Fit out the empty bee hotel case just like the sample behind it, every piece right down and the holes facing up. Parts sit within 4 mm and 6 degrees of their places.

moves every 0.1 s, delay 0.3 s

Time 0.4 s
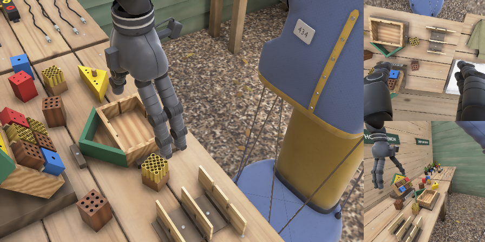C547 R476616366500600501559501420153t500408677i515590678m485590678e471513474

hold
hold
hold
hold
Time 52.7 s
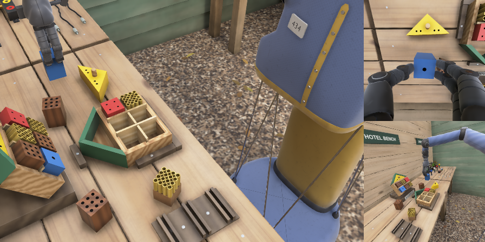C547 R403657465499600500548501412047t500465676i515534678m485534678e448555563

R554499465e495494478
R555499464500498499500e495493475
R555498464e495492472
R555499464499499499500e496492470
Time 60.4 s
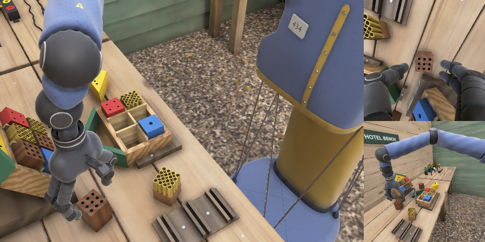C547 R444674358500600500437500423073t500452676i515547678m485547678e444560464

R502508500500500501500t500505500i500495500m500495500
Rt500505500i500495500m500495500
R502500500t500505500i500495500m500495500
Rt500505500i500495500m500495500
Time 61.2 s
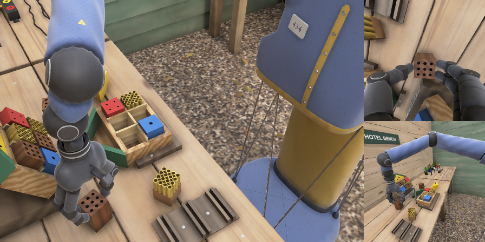C547 R444680358500600500437500423051t500463677i515536678m485536678e443565463

R502493500t500511497i500492498m500492498
R502483500500498500500t500514496i500489497m500489497e504491500
R502472502500495500500e506483503
R505460510500486500500t500514497i500489498m500489498e507474511
R508456519500476500500e507469520
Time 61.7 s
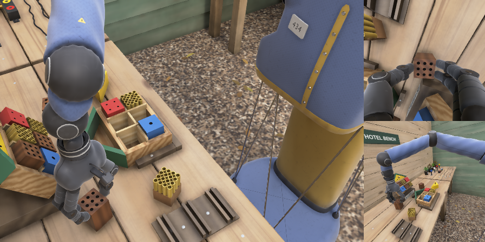C547 R444679358500600500437500423047t500465676i515535678m485535678e443565463

R511461530500469500500
R514471538501467500500
R515481544501467500500
R517489546500467500500e499484541
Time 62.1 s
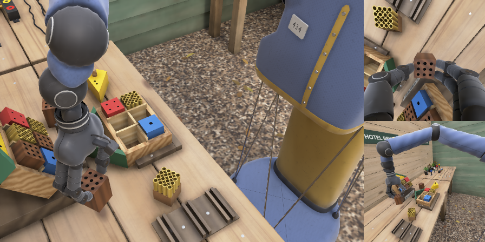C547 R446663364500600499458499409047t500466676i515534678m485534678e446553469

R517495547500467500500e499487542
R517497548501468500500e499490541
R518499548501469499500e499493541
R518499547501470499500
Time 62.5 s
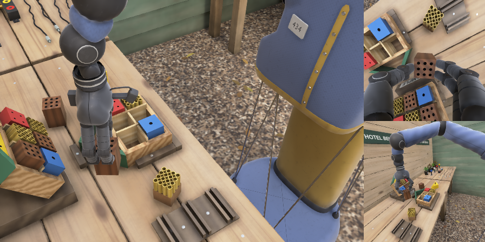C547 R452657383499600499506499400047t500466677i515534678m485534678e446544486

R515500541501479500500
R511501531501490500500
R508502519501496499500
R505501509
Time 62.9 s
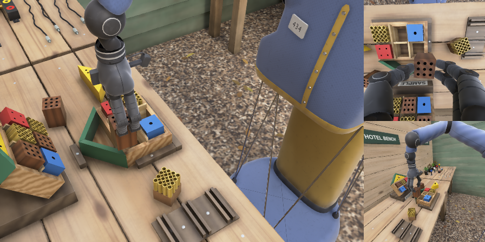C547 R459657403499600499548500413047t500466677i515534678m485534678e446539505

R502501503
hold
hold
hold
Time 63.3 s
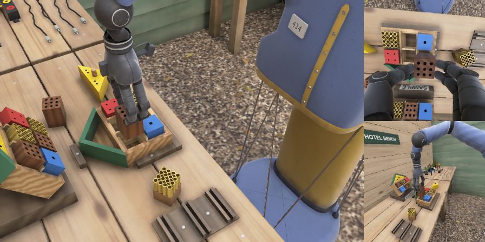C547 R462658410500600499553500415047t500466677i515534678m485534678e446540513

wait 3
R502501499
R502504499500501500500
R502507499
R501508499e498504497
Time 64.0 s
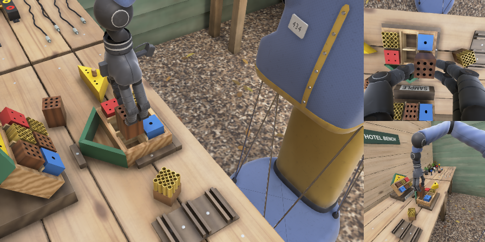C547 R462658410500600500553500415047t500466677i515534678m485534678e446540513

R501509500
R502509500
R502511500
R501514500
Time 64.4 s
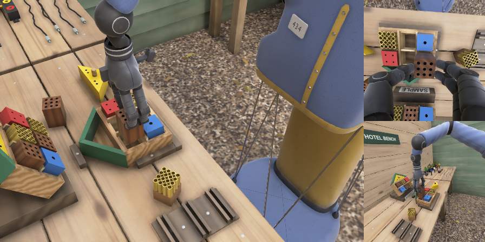C547 R462662410500600500553500415047t500466677i515534678m485534678e445542512

R501519500
R502522500
R502522500e494512493
R502519500
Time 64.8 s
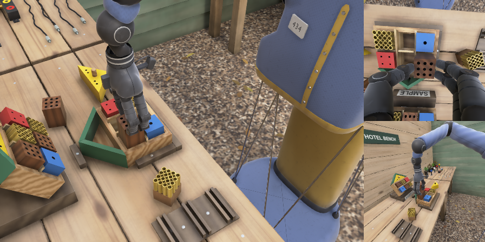C547 R462668410500600500553500415047t500466677i515534678m485534678e443545511

R501510500500500501500
R501502500
hold
hold
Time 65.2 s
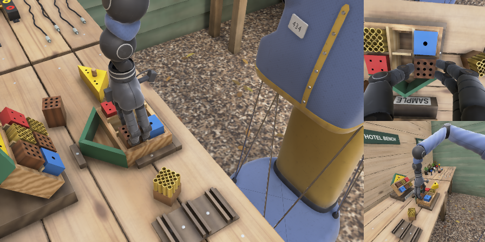C547 R462677410500600500553500415047t500466677i515534678m485534678e441549508

R501500500t500507498i500494499m500494499
Rt500499500i500499500m500499500
Rt500498500i500501500m500501500
Rt500498500i500503500m500503500
R502497500t500497500i500504500m500504500
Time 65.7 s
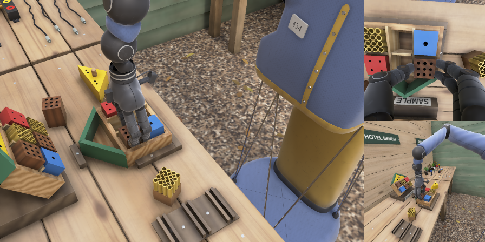C547 R462678410500600500552500415047t500465677i515535678m485535678e440550507

R502495499t500492500i500508500m500508500
R503487497500499500500t500487500i500512500m500512500
R505479493500495500500
R510481487500485500500
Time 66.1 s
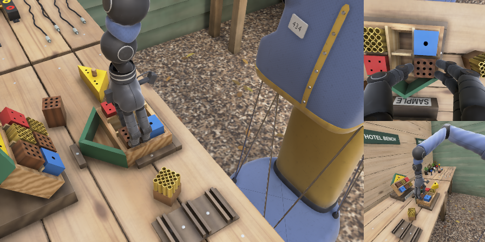C547 R462678410500600500552500415053t500462677i515537678m485537678e440550507

R514490482500474500500e507490482
R514496481500468500500e507491479
R513497483500467500500e506493481
R512497484500467500500e505494482
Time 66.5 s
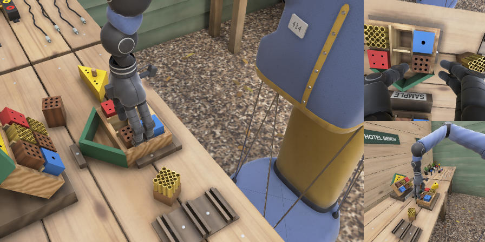C547 R463671407500600500561500421076t500450677i515548678m485548678e442546506

R512498484500467500500e505495482
R513498484500468500500e505495482
R513498484499468500500e506495483
R513498483499467500500
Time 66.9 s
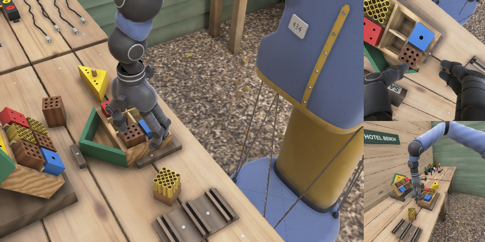C547 R469671400500600500591500458077t500450677i515549678m485549678e445542497

R512499483499467500500
R512499483500467500500
R512499483500467500500e509493481
R513499483499467500500e510492482
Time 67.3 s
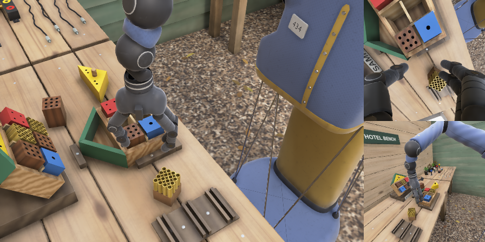C547 R473670393500600500600500505077t500449677i515549678m485549678e448539489

R514499484499467500500
R513499484499467501500
R512500483500469501500
R513501481500474500500
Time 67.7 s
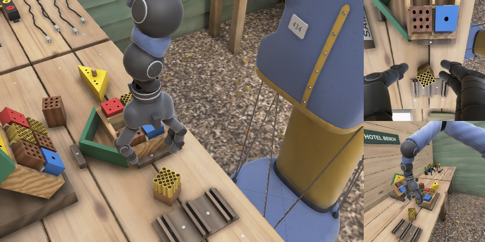C547 R478671386500600500586499551077t500449677i515549678m485549678e452536480

R515502481500482500500e508499480
R512502486499490500500e506500485
R507501492
R503501497
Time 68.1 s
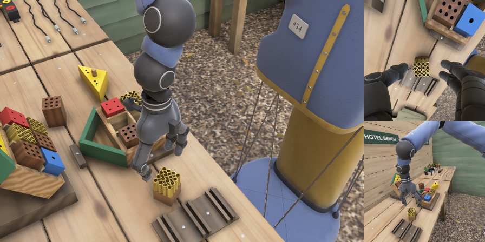C547 R483671379500600501556500583077t500449677i515549678m485549678e457534472

hold
R501500500
hold
hold
